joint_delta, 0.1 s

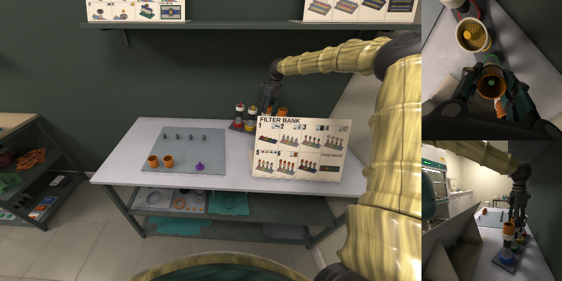R joints 128 40 25 69 -47 -70 -4, 872 -538 187, 0 0 -100, 14 -99 0, 45. Torso joints 636. Base. Head -13 40. Camera 133 -20 644, 75 -17 -64, -22 -98 0

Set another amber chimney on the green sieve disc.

R500500500500501500500518
